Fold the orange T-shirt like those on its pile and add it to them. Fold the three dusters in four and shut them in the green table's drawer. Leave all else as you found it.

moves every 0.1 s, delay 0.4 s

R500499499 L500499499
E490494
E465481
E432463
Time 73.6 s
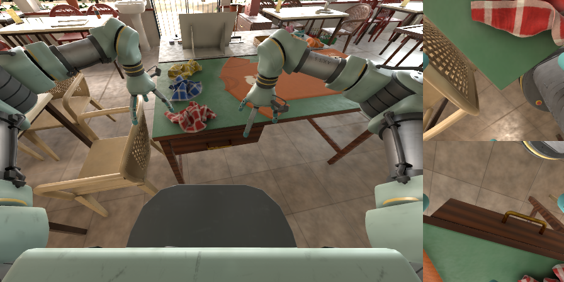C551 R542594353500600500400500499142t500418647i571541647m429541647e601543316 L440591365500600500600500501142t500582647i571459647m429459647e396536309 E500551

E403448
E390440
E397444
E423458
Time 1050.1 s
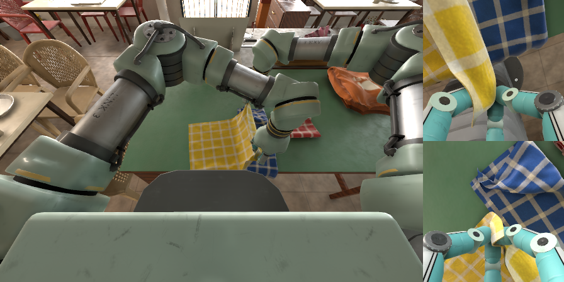C558 R542609374500598521532519407000t500491643i506504643m493503643e596534319 L543609305500600500599500515000t500508643i505497642m494499642e477536323 E500558

R494494499 L494494499
R489488498 L488489499
R482479498500501500500 L480482499
R476472498500502500500 L474476499500499500500
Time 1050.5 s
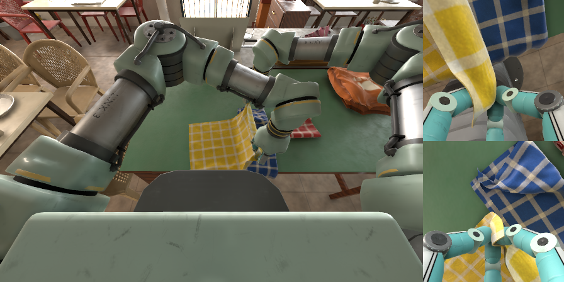C558 R543609374500598521532520407000t500491643i506504643m493503643e596534319 L543609305500600500599500515000t500508643i505497642m494499642e477536323 E500558

R473468499 L470473500
R471467499500502500500 L469471500500499500500
R471466499 L469471500500499500500
R471467498500502500500 L469470499
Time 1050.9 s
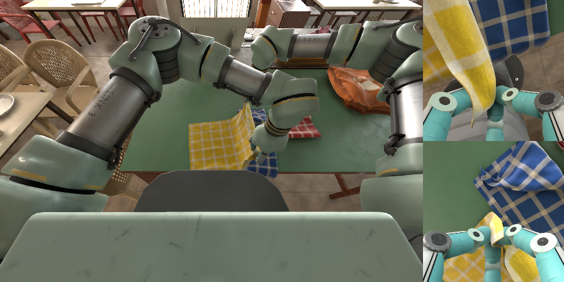C558 R540607374500598520532519407000t500491643i506504643m493503643e594533320 L540607305500600500599500515000t500508643i505497642m494499642e474534323 E500558

R472466498 L470470499500499500500
R472467498500502501500 L470471499
R472466498 L470471499500499500500
R472466499501502501500 L471471499
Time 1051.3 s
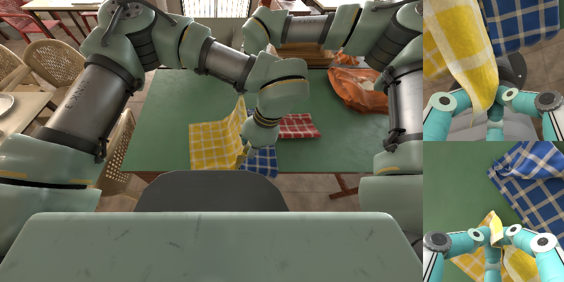C558 R531597374500598520530519407000t500491643i506504643m493503643e588527321 L531598305500600500599500516000t500508643i505497642m494499642e465528324 E500558

R472466499 L471471499
R472466499 L472471499
R472465498 L473471499
R472465498 L474471498
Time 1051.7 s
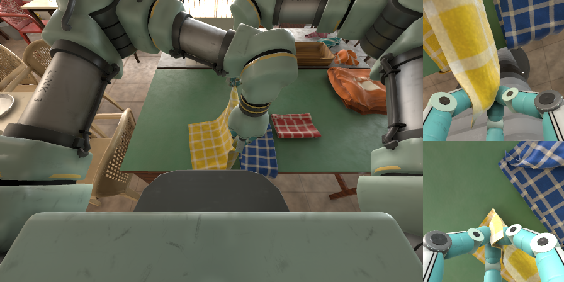C558 R523586374500598520528520406000t500491643i506504643m493503643e580521322 L522589305500600500598500517000t500508643i505497642m494499642e455522324 E500558

R473465498 L474471499
R473466499 L475471499
R474466499 L474472499
R473466499 L475471498
